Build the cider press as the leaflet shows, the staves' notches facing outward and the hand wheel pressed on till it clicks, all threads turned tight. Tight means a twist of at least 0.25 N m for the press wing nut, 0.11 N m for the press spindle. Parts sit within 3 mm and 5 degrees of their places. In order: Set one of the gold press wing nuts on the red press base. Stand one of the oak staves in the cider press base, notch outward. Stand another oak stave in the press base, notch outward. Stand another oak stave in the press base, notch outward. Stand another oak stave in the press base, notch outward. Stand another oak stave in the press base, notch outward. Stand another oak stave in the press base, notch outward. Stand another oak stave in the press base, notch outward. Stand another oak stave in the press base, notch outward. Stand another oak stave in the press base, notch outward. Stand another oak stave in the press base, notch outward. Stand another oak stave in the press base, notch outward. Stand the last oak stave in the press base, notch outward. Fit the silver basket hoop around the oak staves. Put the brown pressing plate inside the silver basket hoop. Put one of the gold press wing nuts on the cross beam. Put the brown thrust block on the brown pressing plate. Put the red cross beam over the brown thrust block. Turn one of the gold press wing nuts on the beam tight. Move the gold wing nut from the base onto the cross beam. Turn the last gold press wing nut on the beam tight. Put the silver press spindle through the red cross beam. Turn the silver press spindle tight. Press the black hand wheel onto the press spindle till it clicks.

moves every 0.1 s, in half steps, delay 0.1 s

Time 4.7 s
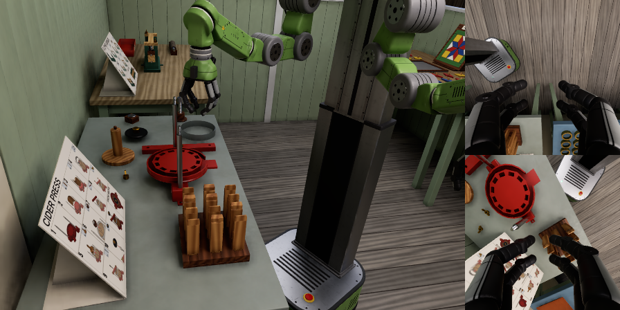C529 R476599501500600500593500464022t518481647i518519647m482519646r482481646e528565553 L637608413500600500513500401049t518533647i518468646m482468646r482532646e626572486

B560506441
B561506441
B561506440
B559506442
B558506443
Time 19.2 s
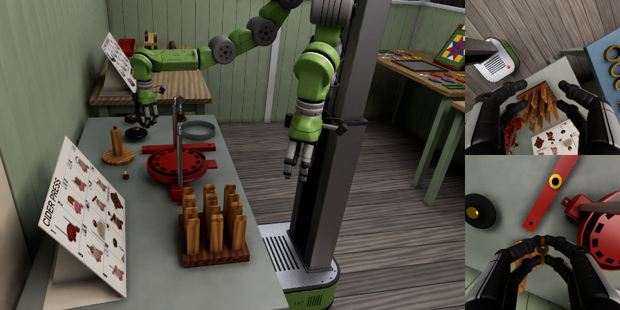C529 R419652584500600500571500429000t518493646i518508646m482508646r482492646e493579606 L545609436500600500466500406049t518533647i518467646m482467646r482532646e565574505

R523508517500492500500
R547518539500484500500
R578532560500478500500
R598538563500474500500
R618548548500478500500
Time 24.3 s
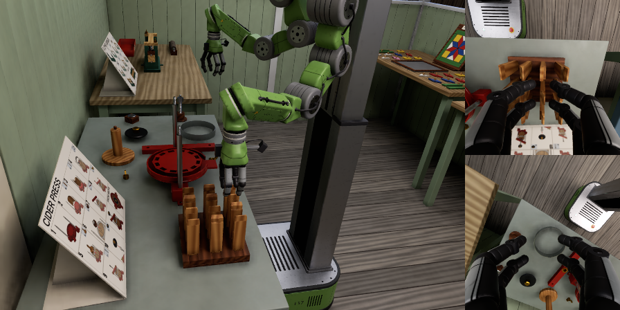C529 R481619678500600499570500428050t518467647i518533647m482533646r482468646e540580631 L506639456500600500520500402021t518519647i518481647m482481647r482519647e557592511

R545446589e485468538 Le500502500
R534460565e489478530 Le500504500
R523472543e493488522
R513486520e496498510
R506494506e498500502
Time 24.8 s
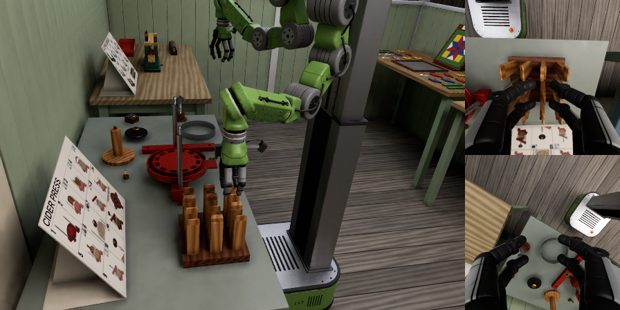C529 R490608695500600500570500428050t518467647i518533647m482533646r482468646e537572640 L506639456500600500520500402021t518519647i518481647m482481647r482519647e557593511

Re500500500
hold
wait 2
L504498500
L504498500
L504498500
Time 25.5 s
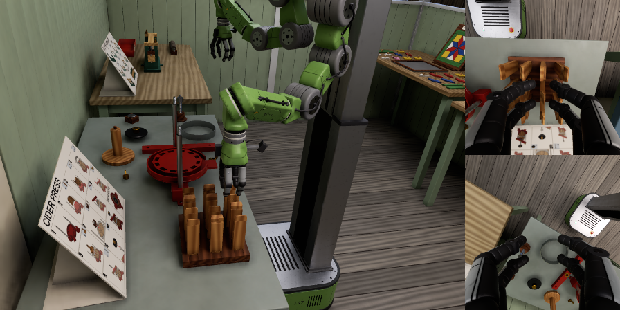C529 R490608695500600500570500428050t518467647i518533647m482533646r482468646e537572640 L506639456500600500520500402021t518519647i518481647m482481647r482519647e557593511

hold
hold
L506526500
L508554500498500500500
L506568502
L502564500
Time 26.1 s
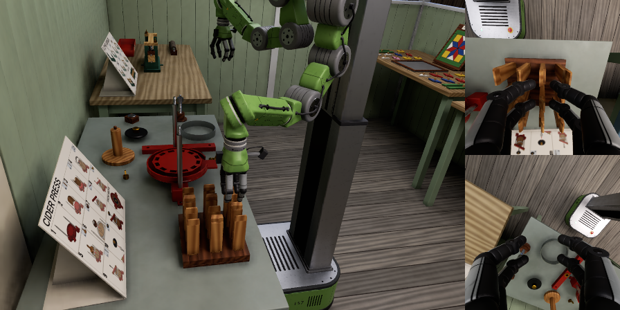C529 R490608695500600500570500428050t518467647i518533647m482533646r482468646e536572640 L507646456500600500520500402021t518519647i518481647m482481647r482519647e558595511

L502556500
L502544500
L504526502
hold
hold
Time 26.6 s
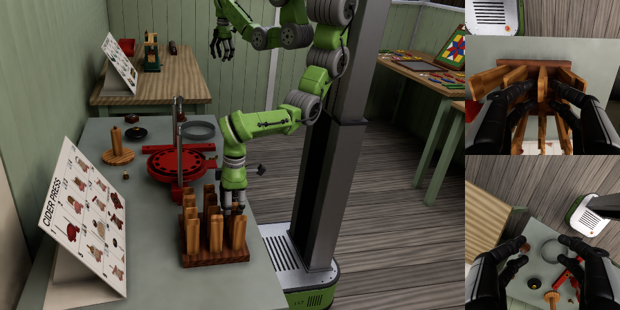C529 R490608695500600500570500428050t518467647i518533647m482533646r482468646e536572640 L507657456500600500520500402021t518519647i518481647m482481647r482519647e559599512

hold
hold
Lt500496500i500503500m500503500r500497500
Lt500494500i500506500m500506500r500494500
Lt500494500
Lt500494500i500506500m500506500r500494500
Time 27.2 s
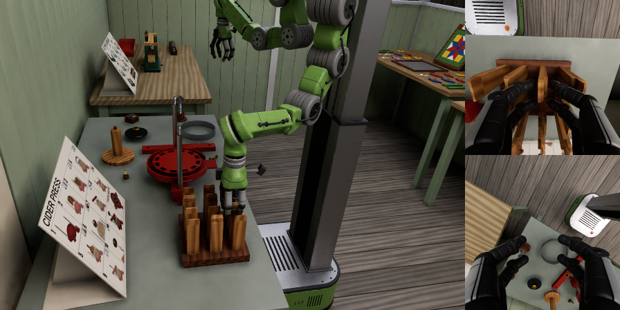C529 R490608695500600500570500428050t518467647i518533647m482533646r482468646e536572640 L507657456500600500520499402016t518515647i518484647m482484647r482517647e559599513

Lt500499500i500501500m500506500r500494500
Li500501499m500506499r500494499
Lt500500499m500506500r500494500
Lm500505500r500495500
Lt500492497i500511496m500508496r500492496
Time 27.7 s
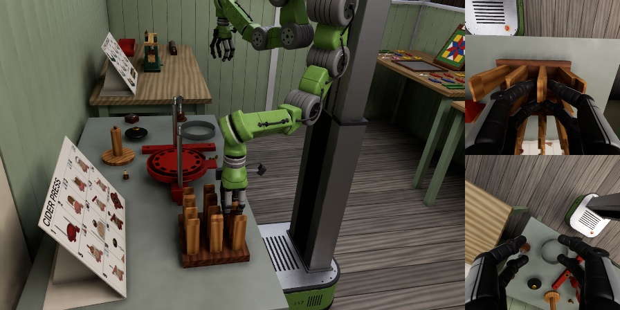C529 R490608695500600500570500428050t518467647i518533647m482533646r482468646e536572640 L507657456500600500520499402012t518513647i518485647m482492647r482508647e559599513

Lt500485494i500520492m500516491r500484491
L502494500t500481491i500526487m500522486r500478486
L502474500
L502450500r500479488
L500428500i500526487
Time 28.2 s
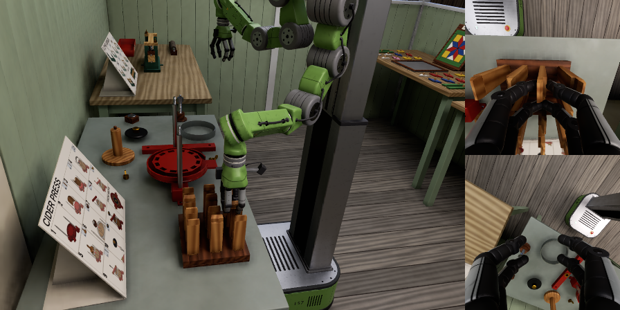C529 R490608695500600500570500428050t518467647i518533647m482533646r482468646e537572640 L507655456500600499520499402008t518511646i518487646m482495645r482505645e559599513

L500412500t500483492
L492390504502506500500
L484378512502510500500
L465382521502512500500
L447400532502512498500
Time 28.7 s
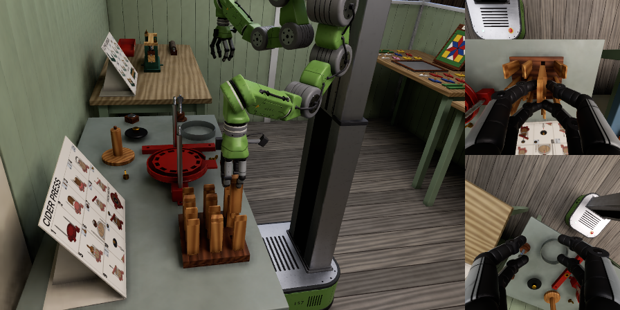C529 R490608695500600500570500428050t518467647i518533647m482533646r482468646e536572640 L505631457499600499517499401008t518511646i518487646m482495645r482505645e557590511

L423428546502510498500
L404454559
L392482567
L386500573
L388516577
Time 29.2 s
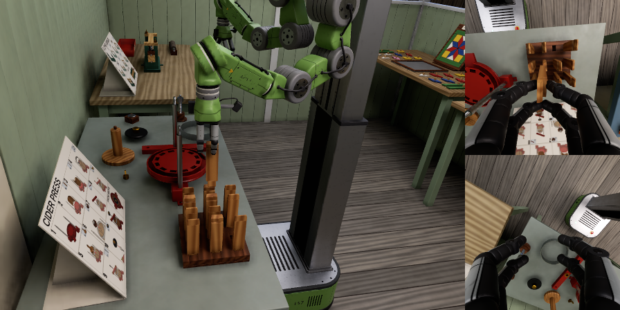C529 R490608695500600500570500428050t518467647i518533647m482533646r482468646e536572640 L484615469501600500511500401008t518511646i518487646m482495645r482505645e545579509

L392524581
L399532585
L405536591500500504500
L417542601500504504500
L431546608500508504500
